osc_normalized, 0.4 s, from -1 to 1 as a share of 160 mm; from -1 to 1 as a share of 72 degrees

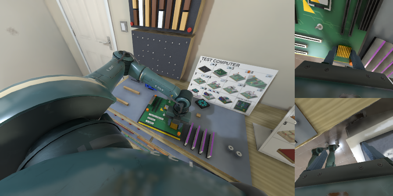R 362 -380 216, 0 0 -100, 0 -100 0, 110. L 395 162 51, 0 0 -100, 36 -93 0, 46. Base. Head 46 44. Camera 86 59 545, 50 51 -70, 72 -69 0

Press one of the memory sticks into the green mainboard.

[0.000, 0.000, 0.000, 0.000, 0.000, 0.000, -1.00, 0.040, -0.133, 0.167, -0.001, 0.000, -0.023, 0.53, 0.000, 0.000, 0.000, 0.000, 0.000]
